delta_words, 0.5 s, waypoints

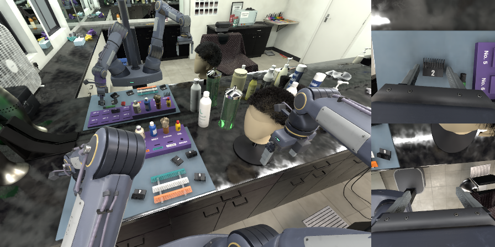R 316 439 315, 0 100 0, 96 0 29, 110. L -411 656 294, -25 97 -6, -21 0 98, 64. Base. Camera 683, 0 67 74, 100 0 0

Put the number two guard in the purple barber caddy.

R right 0 L right 0 tipaway 0 close 19 B500500500
